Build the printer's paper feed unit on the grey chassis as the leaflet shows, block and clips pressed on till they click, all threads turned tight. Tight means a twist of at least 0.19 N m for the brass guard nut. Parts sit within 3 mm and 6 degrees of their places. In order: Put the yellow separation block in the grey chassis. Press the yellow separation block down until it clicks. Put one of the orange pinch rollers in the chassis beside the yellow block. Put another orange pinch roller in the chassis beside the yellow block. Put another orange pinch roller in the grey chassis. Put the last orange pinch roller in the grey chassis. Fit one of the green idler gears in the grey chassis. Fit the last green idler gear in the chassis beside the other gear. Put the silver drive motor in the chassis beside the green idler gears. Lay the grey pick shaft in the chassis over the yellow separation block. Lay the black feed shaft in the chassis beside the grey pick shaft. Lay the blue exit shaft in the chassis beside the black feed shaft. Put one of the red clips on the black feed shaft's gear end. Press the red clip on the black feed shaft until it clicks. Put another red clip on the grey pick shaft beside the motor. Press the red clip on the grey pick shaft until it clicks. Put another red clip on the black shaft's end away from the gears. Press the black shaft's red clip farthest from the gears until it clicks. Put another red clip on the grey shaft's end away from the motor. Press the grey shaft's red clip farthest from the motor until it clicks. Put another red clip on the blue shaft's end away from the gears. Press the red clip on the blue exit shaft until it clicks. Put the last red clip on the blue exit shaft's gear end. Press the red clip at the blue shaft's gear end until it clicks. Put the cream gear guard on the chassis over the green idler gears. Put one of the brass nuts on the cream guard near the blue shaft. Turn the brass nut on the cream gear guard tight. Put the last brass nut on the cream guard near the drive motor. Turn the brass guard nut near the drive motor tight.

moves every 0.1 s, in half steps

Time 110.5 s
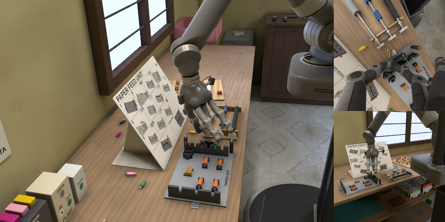C527 R521645499517599503567491426017t500478676i530619662m500518678r470619662e574505526

R445508431498414500500e461544467
R444510437498418500500
R459518454500440500500
R477522471500464502500
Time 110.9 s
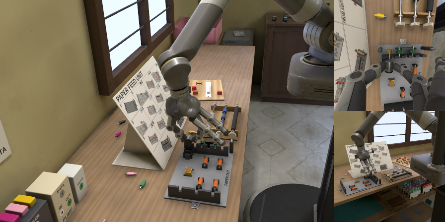C527 R511648487514598511595489471017t500478676i530619662m500518678r470619662e566515519

R490514488500484502500
hold
hold
hold
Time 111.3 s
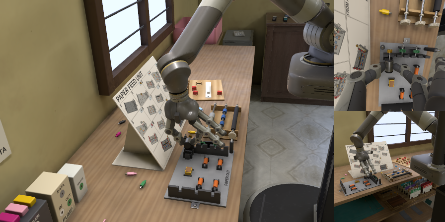C527 R510650487513598511596490475017t500478676i530619662m500518678r470619662e565517518

R500508502
R500516502
R500522502
R498524500
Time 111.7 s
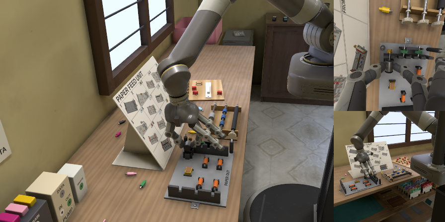C527 R510653487513599511596490474017t500478676i530619662m500518678r470619662e563518518

R500520500
R500514500
R500506500
hold
